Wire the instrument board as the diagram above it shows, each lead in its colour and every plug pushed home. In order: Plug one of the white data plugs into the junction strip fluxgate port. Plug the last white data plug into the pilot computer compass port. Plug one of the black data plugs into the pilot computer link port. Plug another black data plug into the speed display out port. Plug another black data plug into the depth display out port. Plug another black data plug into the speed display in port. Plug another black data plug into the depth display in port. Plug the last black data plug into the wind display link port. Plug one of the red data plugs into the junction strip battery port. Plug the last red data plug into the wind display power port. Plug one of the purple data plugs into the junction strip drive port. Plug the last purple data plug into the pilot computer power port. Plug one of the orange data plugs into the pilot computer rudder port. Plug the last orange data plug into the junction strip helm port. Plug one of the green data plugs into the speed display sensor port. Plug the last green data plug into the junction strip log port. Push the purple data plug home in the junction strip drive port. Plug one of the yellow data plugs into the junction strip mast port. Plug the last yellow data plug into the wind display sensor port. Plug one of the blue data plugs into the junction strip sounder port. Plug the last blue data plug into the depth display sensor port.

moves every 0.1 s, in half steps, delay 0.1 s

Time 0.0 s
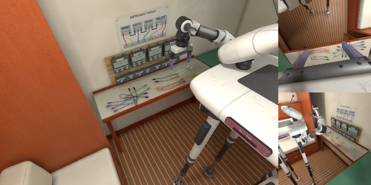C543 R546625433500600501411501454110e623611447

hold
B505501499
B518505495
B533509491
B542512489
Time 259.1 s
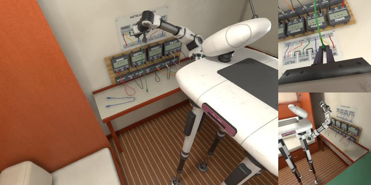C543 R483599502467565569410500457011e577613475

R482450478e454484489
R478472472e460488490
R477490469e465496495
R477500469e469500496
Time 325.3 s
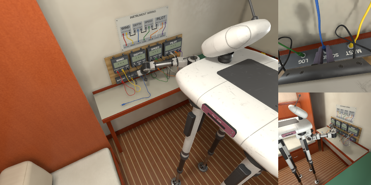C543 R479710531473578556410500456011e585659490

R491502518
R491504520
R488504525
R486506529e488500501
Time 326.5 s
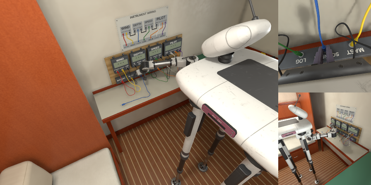C543 R478710534474579555410500457011e583659490

hold
hold
hold
R502498496
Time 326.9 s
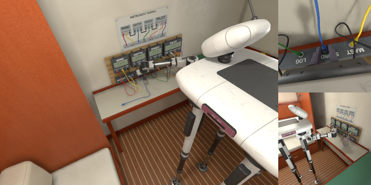C543 R478710534473579556410500457025e583659490

R507484486
R514468469
R526464448e532472493
R536474428499500502500e542476491
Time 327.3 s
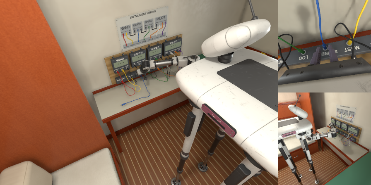C543 R480706529473578556410500457025e585658490

R543486414e543480489
R543496408
R545500404
R545500404498498499500e534490489
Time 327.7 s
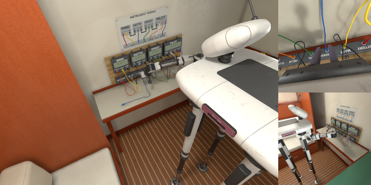C543 R489703511472578556410499456025e594653488

R538502401498492499500e527492490
R522502402498480499500e519496491
R483506419496460498500e508504497
R448508438495440496500e495508502
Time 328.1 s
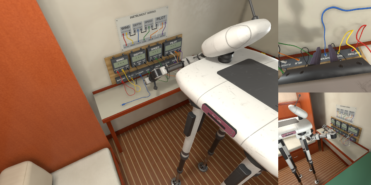C543 R495703491467579552415500447025e600652486

R426510445494432495500e479514508
R421508447494430495500e471514511
R421508447495430496500e459512512
R419508446498430495500
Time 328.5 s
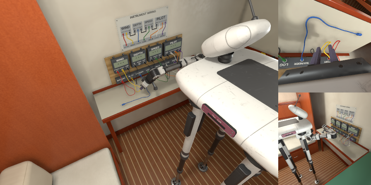C543 R479705479450582529450500413025e597654487

R419510446498430495500
R422510446498430495500
R425508447501430494500
R428508451501430494500e415522507
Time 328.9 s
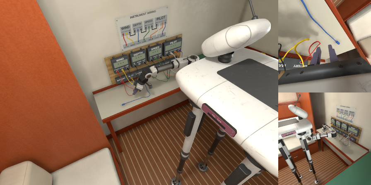C543 R465707469446584504492500400025e584658490

R432516452500436496500e415524502
R436526457502446496500e415530498
R453536469504466497500e434528495
R469538481501486498500e460520496
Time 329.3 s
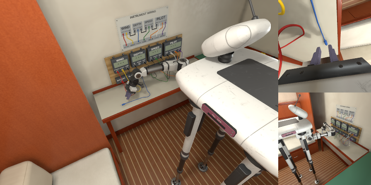C543 R448711458454587479541500409025e565663491

R486526493500496500500
hold
hold
hold
R500500500
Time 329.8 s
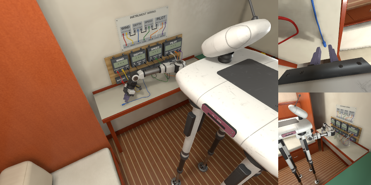C543 R446715457455587478544500410025e560666490

R498502499
R491514496
R483528494500502500500
R479534492
R482532491
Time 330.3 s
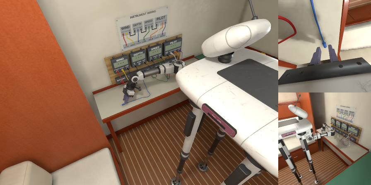C543 R444718456455587478543500410025e558668490

R486526491
R489522495e492502498
R495514497e492498498
Re500500500
